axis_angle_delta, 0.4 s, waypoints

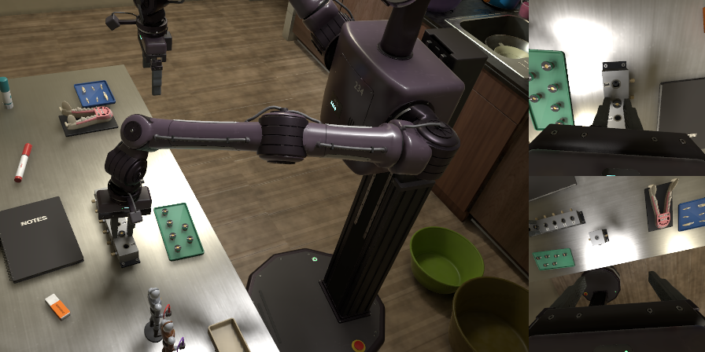R 535 -260 265, 0 0 -100, 0 -100 0, 110. L 656 31 46, 7 -2 -100, 100 0 7, 23. Camera 746 836 1002, -34 -65 -68, -93 33 15

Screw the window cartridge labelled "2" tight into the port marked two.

right position: 0.0 0.0 0.0; rotation: -0.49 -0.87 -0.05 0.1
left position: 0.1 -0.2 -0.1; rotation: -0.07 0.03 1.00 52.8
